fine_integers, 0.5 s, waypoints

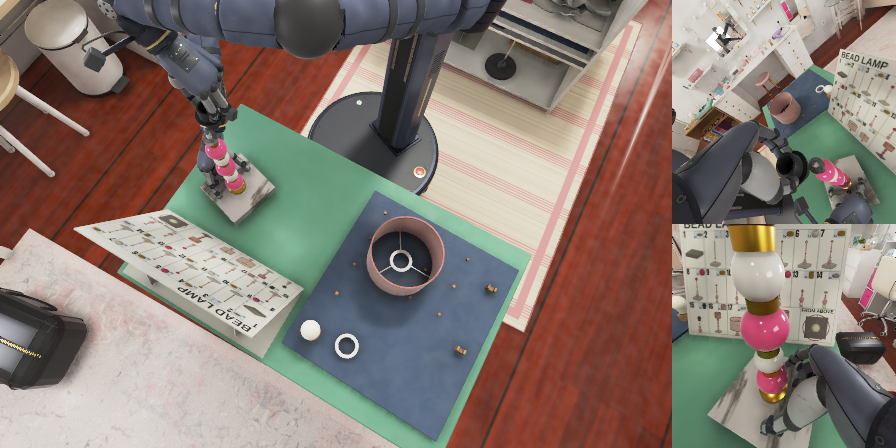R 552 41 42, -14 57 -81, 97 23 0, 58, tips 16 -3 125, 15 97 125, 6 43 75, -10 41 66, -22 39 59. L 526 47 368, 0 0 -100, 35 -94 0, 31, tips 15 -22 124, 24 -68 125, 6 -68 125, -10 -43 56, -22 -41 51. Base. Camera 602 554 1081, -18 -24 -95, -80 60 0
55212,4095,4239,-16138,-20419,-5153,5836,1637,-309,12488,1532,9715,12479,619,4340,7457,-978,4072,6622,-2157,3916,5919,52622,4679,36831,-30862,-5634,-38,3090,1546,-2232,12426,2419,-6801,12540,588,-6843,12543,-1001,-4327,5573,-2176,-4148,5102,0,0,0

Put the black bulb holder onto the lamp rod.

54912,3889,3019,-16204,-20541,-5121,6310,540,-672,12289,1424,9818,12446,621,4342,7467,-979,4074,6636,-2139,3917,5922,54885,5697,36302,-30861,-5631,-13,1707,1629,-4108,12018,2276,-5866,12311,639,-5899,12217,-1014,-4356,5548,-2104,-4053,5204,11,0,-4
